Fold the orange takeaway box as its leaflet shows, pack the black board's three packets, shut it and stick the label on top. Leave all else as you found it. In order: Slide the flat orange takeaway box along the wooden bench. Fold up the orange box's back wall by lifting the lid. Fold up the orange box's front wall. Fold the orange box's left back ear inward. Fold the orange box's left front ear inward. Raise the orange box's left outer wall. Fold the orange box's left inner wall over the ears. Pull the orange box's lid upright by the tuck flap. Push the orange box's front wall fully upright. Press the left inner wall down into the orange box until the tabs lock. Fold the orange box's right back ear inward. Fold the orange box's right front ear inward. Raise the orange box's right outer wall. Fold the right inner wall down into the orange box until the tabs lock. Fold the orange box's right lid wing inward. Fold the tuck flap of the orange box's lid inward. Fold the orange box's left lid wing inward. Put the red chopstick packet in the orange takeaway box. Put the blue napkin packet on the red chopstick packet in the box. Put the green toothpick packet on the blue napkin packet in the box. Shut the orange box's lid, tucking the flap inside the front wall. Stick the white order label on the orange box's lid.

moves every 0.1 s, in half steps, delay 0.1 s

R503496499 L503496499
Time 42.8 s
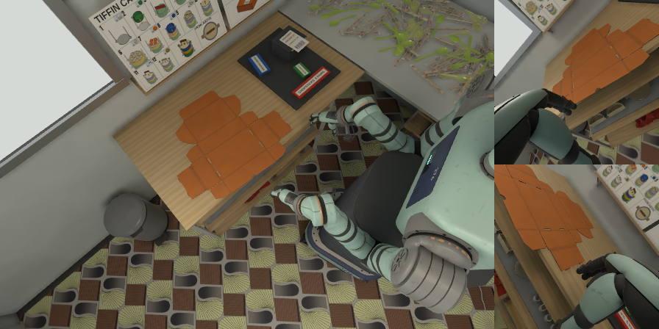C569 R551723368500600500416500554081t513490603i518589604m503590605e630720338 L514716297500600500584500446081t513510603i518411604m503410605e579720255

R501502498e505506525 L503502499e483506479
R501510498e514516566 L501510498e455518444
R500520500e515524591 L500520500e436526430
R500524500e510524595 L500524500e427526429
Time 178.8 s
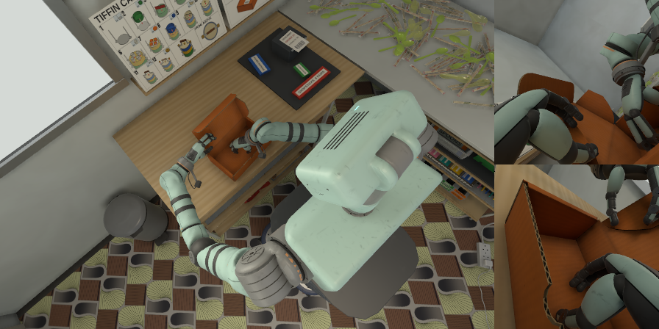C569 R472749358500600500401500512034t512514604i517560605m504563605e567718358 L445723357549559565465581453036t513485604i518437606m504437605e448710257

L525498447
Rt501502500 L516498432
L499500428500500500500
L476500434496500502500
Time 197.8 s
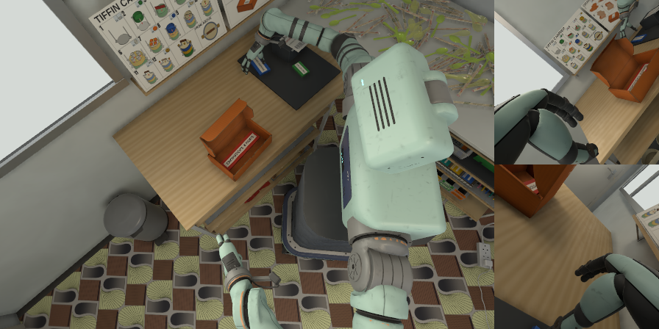C569 R488728449500600500414500449078t513494605i518584606m503585605e571689431 L470689261481594529550534420036t513485604i518437606m504437605e535653172

hold
hold
R512514536
R520532572499502502500
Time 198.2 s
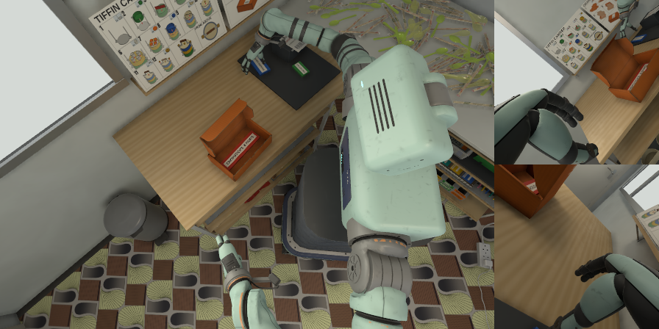C569 R488728449500600500414500449078t513494605i518584606m503585605e571689431 L470689260482594529550534420036t513485604i518437606m504437605e535653172

R516538585
R513536583
R509520549
R505502515
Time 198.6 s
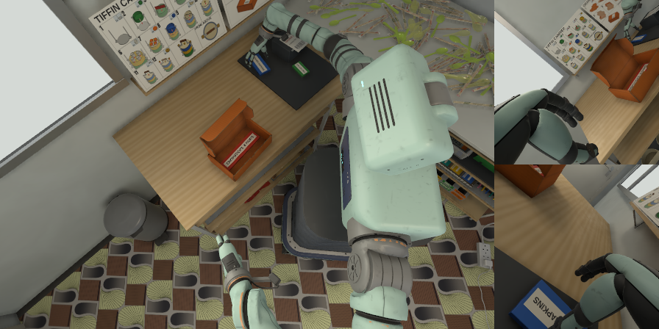C569 R491736466499600499414499450078t513494605i518584606m503585605e562689431 L470689260482594529550534420036t513485604i518437606m504437605e535653172

hold
hold
hold
hold
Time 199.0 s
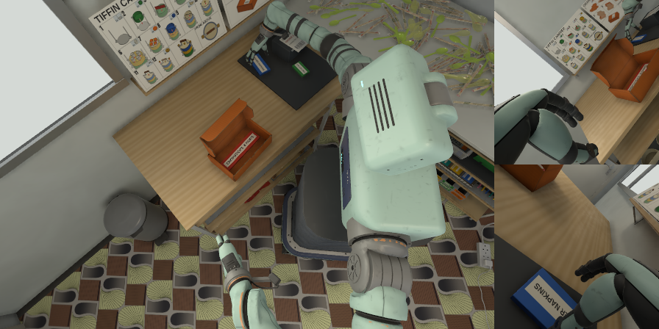C569 R492737468500600500414499450078t513494605i518584606m503585605e561688431 L470689260482594529550534420036t513485604i518437606m504437605e535653172

R501510506500502500500
R503520509
R503526507
R502530501
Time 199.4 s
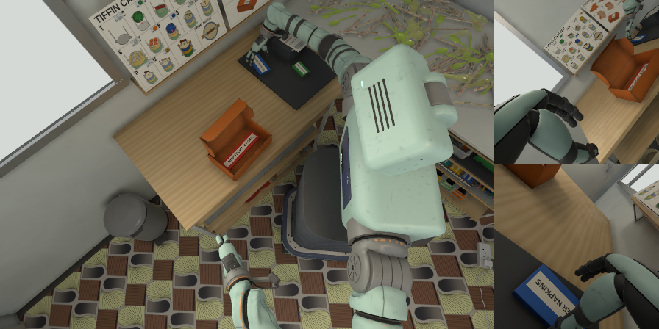C569 R492739470500600500413499450078t513494605i518584606m503585605e559689431 L470689260482594529550534420036t513485604i518437606m504437605e535653172

R501528498
R501522498
R501512498
hold
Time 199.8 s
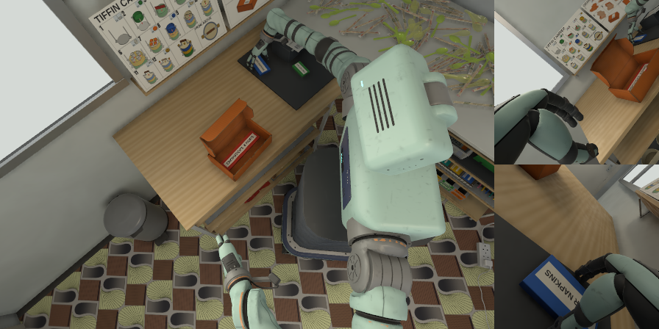C569 R492746470500600500413499450078t513494605i518584606m503585605e556691429 L470689260482594529550534420036t513485604i518437606m504437605e535653172

hold
Rt500502500i500498500m500497500
Rt500504500i500496500m500495500
Ri500496500
Rt500504500i500497500m500495500
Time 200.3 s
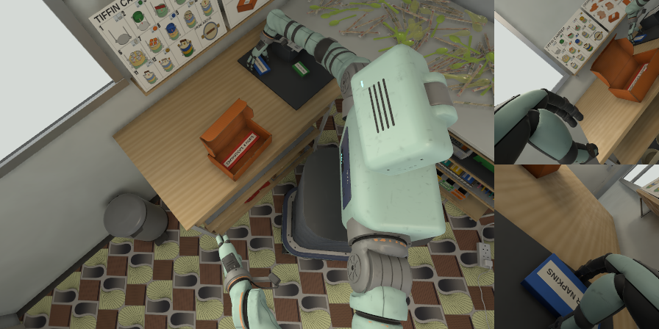C569 R492747470500600500413500451072t513497605i518581606m503582605e556691429 L470689260482594529550534420036t513485604i518437606m504437605e535653172

Rt500504500i500496500m500495500
Rm500495500
Rt500503500i500497500m500495500
Rt500503500i500497500m500495500
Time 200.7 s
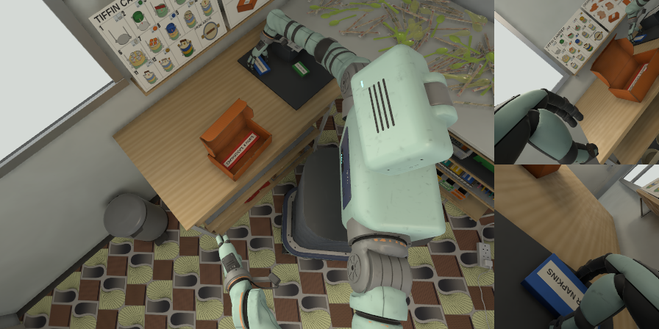C569 R492747470500600500413500451064t513501605i518577606m503578605e556691429 L470689260482594529550534420036t513485604i518437606m504437605e535653172

Rt500503500i500497500m500495500
Rt500503500i500497500m500495500
Rt500503500i500497500m500495500
Rt499503500i500497500m500495500
Rt499498500i500496500m501500500
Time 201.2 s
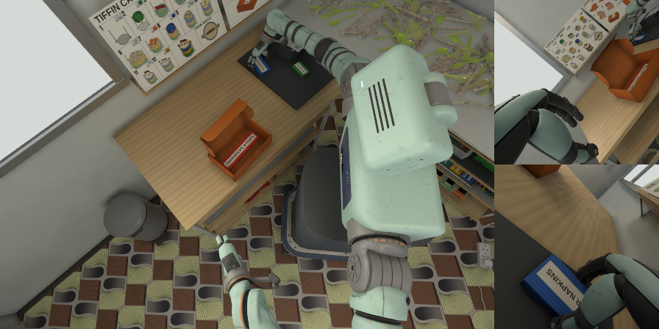C569 R492747470500600500413500451056t513504605i518573606m503573605e556691429 L470689260482594529550534420036t513485604i518437606m504437605e535653172

Rt500501500i500500499m500499500
Rt501507500i500498500m500498500
Rt501512500i500496500m500497500
Rm500496500
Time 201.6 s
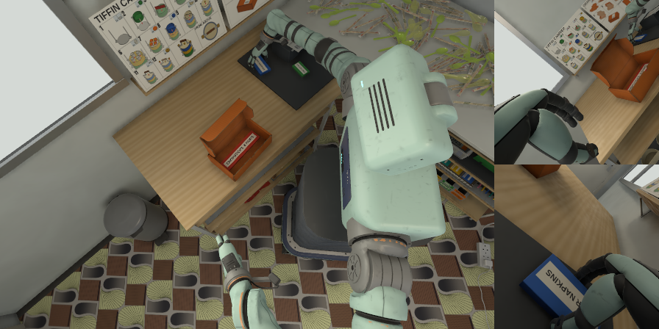C569 R492747470500600500413500451056t513504605i518572605m504572605e556691429 L470689260482594529550534420036t513485604i518437606m504437605e535653172

Rt500511500i500493500m500495500
Rm500494499
hold
R503496499
R503488499
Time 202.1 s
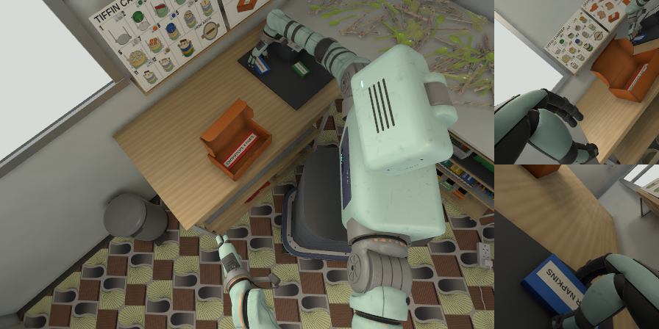C569 R492747470500600500413500451053t513506605i518572605m503572605e556691429 L470689260482594529550534420036t513485604i518437606m504437605e535653172

R501474498
R499452487
R498434475
R496438455
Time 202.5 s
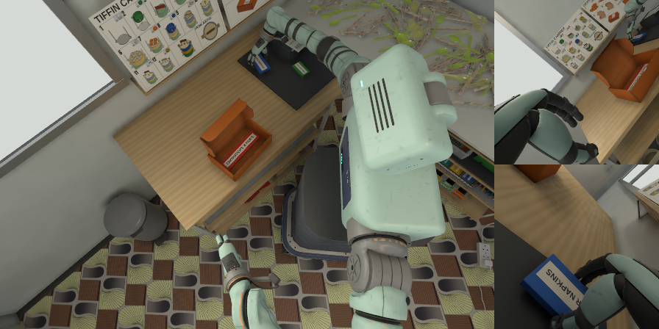C569 R492741469500600500413500451053t513506605i518572605m503572605e559690430 L470689260482594529550534420036t513485604i518437606m504437605e535653172

R493452433
R493460426
R493466431
R496478455
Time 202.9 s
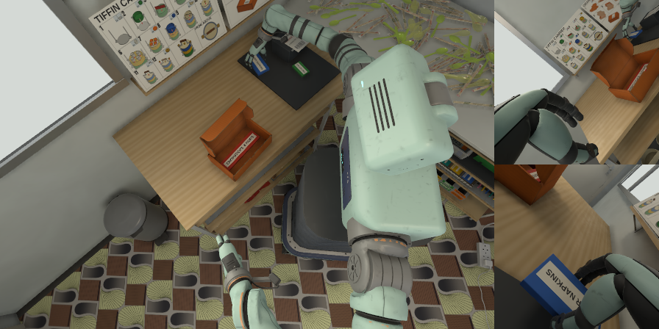C569 R490730456500600501413500451053t513506605i518572605m503572605e570689431 L470689260482594529550534420036t513485604i518437606m504437605e535653172

hold
hold
hold
hold
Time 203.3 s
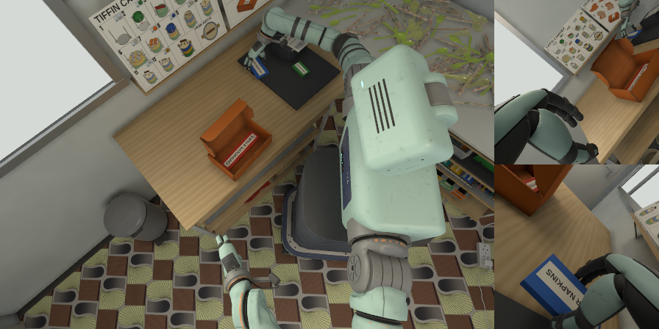C569 R489728451500600500413500451053t513506605i518572605m503572605e572689431 L470689260482594529550534420036t513485604i518437606m504437605e535653172

hold
R501494498
R500494500t501510500
hold
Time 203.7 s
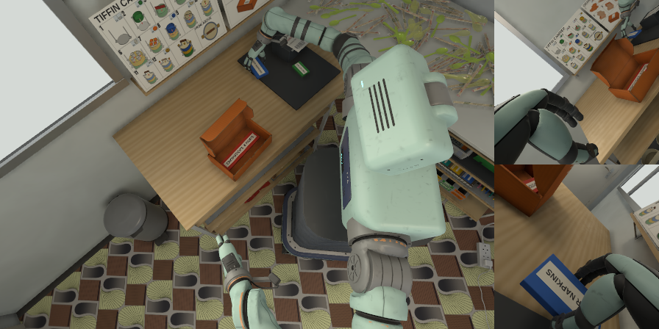C569 R489728451500600500413500451053t513506605i518572605m503572605e572689431 L470689260482594529550534420036t513485604i518437606m504437605e535653172

hold
hold
R495494449501506498500
R486492398501512498500e527516489
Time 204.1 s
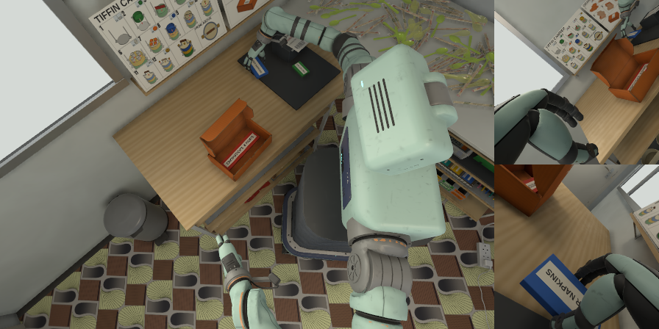C569 R489728449500600500413500451053t514506605i518571605m503571605e572688431 L470689260482594529550534420036t513485604i518437606m504437605e535653172

R485492380500512500500e520520487
R485492380500512500500e509516489
R484492382498514499500e498514492
R484492382498514499500e486514493
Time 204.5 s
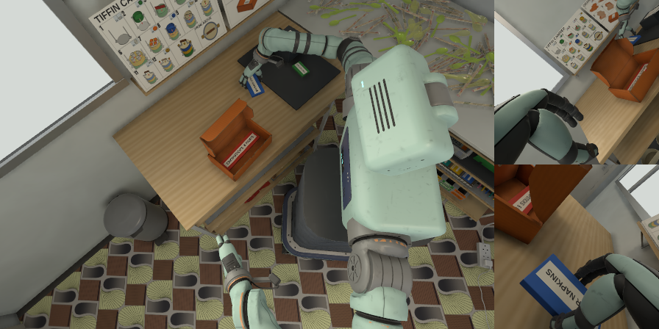C569 R485727424501600501408502460053t514506605i518571605m503571605e576692429 L470689260482594529550534420036t513485604i518437606m504437605e535653172

R484492382498512499500e474516492
R484490382498512499500e462520489
R484490382500512500500e450526484
R483492384499512502500e439530480
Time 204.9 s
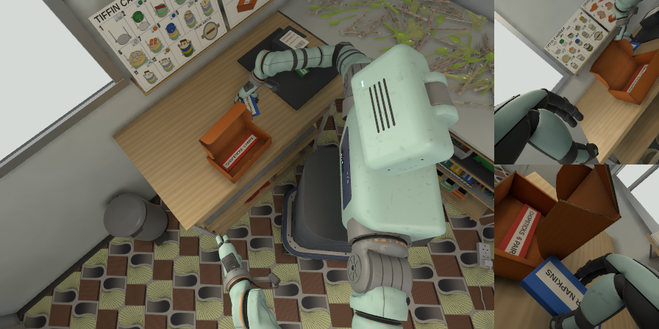C569 R481726401503600501405503468053t513506605i518571605m503571605e571695427 L470689260482594529550534420036t513485604i518437606m504437605e535653172

R483492384498512499500e429534470
R484490382498512499500e419536459
R484490382498512499500e417536448
R484490385498512499500e413536436
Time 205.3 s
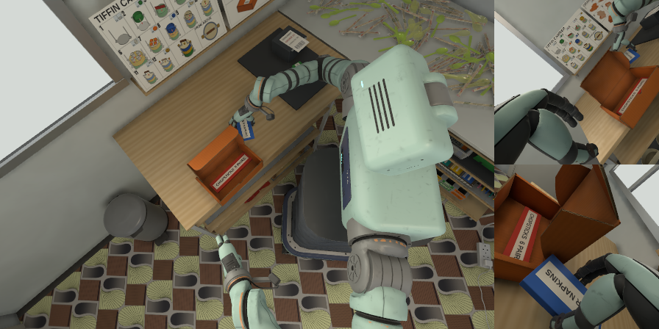C569 R476724375503600501403503478053t513506605i518571605m503571605e555702421 L470689260482594529550534420036t513485604i518437606m504437605e535653172

R484490385498512499500e413536424
R484492385498514499500e416532412
R484490385498514499500e423526402
R484490385500512500500e433520394
